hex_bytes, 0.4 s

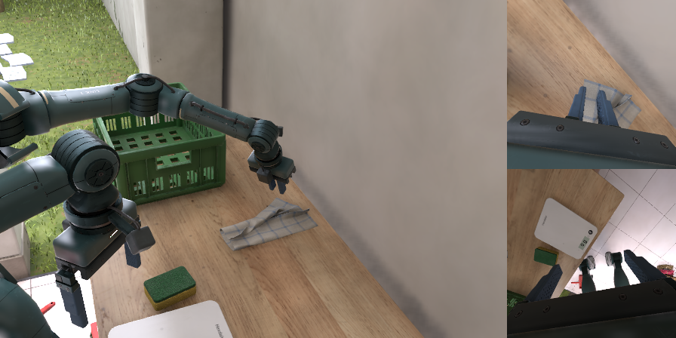R -183 500 459, 0 100 0, -39 0 -92, 110. L 96 700 1010, 24 91 33, 84 -2 -54, 20. Camera 761, 2 54 84, 100 -5 0

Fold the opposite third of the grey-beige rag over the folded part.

8008018008008008000008348199497BB7FC88CD07
